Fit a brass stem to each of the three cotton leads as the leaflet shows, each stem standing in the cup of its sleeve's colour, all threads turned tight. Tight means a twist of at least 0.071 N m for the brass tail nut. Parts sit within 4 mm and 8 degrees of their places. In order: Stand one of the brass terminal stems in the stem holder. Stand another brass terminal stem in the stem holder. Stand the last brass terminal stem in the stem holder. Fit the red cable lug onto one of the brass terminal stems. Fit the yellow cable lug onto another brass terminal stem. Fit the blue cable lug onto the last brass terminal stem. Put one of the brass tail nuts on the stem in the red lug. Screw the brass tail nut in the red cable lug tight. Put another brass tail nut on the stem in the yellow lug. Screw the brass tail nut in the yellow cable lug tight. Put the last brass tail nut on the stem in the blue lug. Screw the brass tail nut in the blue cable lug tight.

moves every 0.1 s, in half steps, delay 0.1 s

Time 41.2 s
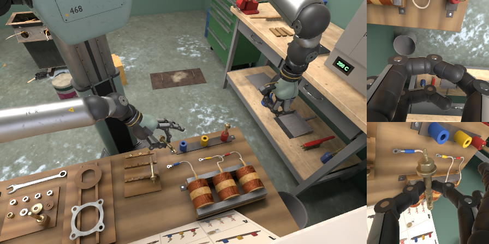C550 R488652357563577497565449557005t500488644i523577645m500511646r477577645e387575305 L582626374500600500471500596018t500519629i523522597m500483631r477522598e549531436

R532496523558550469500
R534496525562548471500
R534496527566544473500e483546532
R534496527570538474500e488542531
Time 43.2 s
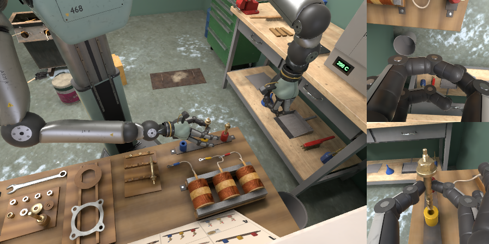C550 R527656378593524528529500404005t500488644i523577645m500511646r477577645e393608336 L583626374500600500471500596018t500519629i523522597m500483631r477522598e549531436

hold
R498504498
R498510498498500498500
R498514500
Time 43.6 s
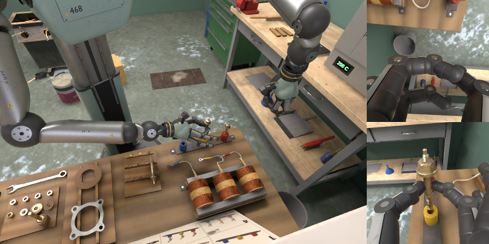C550 R527657377593524528529499404005t500488644i523577645m500511646r477577645e393609336 L583626374500600500471500596018t500519629i523522597m500483631r477522598e549531436

R498518500
R496522500
R496526500
R498528500
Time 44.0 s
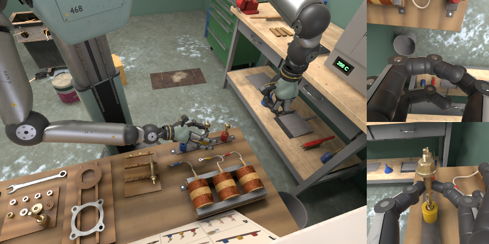C550 R527662377593523528529499404005t500488644i523577645m500511646r477577645e394610338 L583626374500600500471500596018t500519628i523522597m500483631r477522598e549531436

R498530500
R498528500
R496524500
R498516500
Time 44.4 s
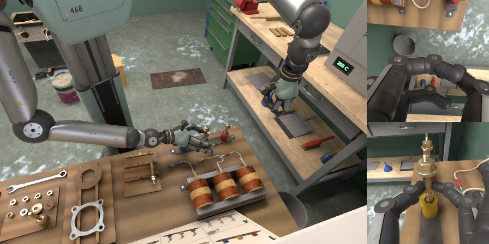C550 R527669377593523528529499404005t500488644i523577645m500511646r477577645e396611341 L583626374500600500471500596018t500519629i523522597m500483631r477522598e549531436

R498512500
hold
hold
hold
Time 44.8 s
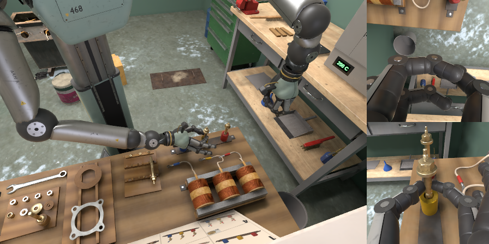C550 R527671377593523528529499404005t500488644i523577645m500511646r477577645e397612343 L583626374500600500471500596018t500519629i523522597m500483631r477522598e549531436

hold
Rt500516492m500477489
Rt500505498m500492497
Rt500499500m500500501
Rm500500499
Rt500499500m500500499
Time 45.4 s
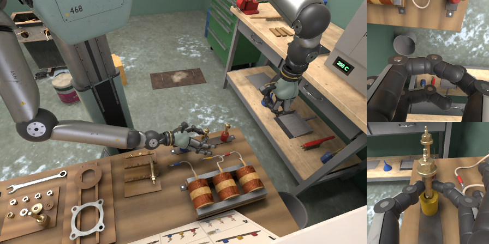C550 R527671377593523528529499404007t500487645i523577645m500512647r477577645e397612343 L583626374500600500471500596018t500519629i523522597m500483631r477522598e549531436

Rm500500499
Rt500497500i500502499m500502500r500502499
R496500500t500494500i500509496m500506500r500509496
Rt500493500i500516491m500507500r500516491
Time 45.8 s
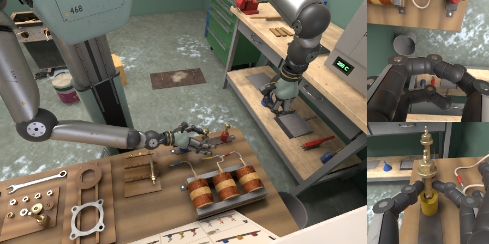C550 R527671377593523528529499404010t500486645i523578645m500514646r477578645e397612343 L583626374500600500471500596018t500519629i523522597m500483631r477522598e549531436

Rt500495500m500504500
R498498500i500513491r500513491
Ri500509493r500509493
Ri500507495r500507495
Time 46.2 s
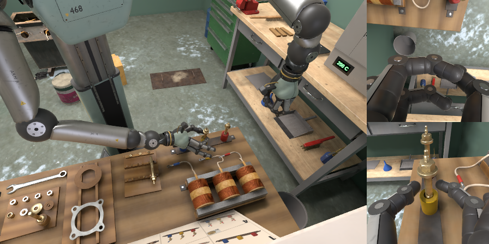C550 R527671377593523528529499404022t500480645i523593636m500519646r477593636e396612343 L583626374500600500471500596018t500519629i523522597m500483631r477522598e549531436

hold
Ri500503498r500503498
Ri500503498r500503498
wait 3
R478492496e487496485
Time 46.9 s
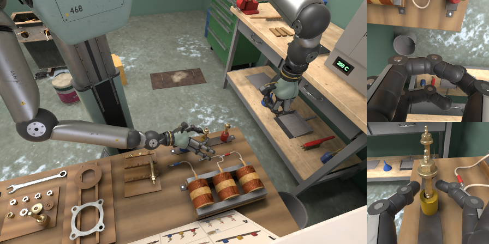C550 R527671377593523528529499404022t500479645i523603629m500519646r477603629e397612343 L583626374500600500471500596018t500519629i523522597m500483631r477522598e549531436

R459486489496500498500e468492475
R455480488482500499500e461488469
R459474491466498499500e467482467
R469470492446496500500e479476462
